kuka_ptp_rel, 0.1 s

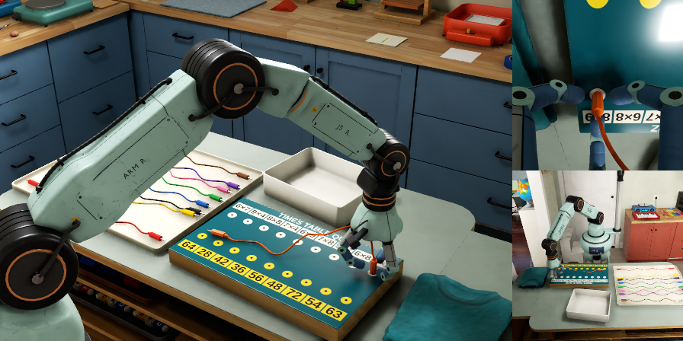R joints 30 44 79 6 50 -91, 497 -297 851, 1 0 -100, 55 84 1, 32, tips 0 -25 133, 20 12 132, -21 12 132. Torso joints 249. Base. Camera -496 -724 1669, 71 50 -49, 57 -82 -2

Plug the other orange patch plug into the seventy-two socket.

PTP_REL {A1 0.00, A2 -0.04, A3 -0.03, A4 0.00, A5 0.07, A6 0.00}
GRIP(35.1)
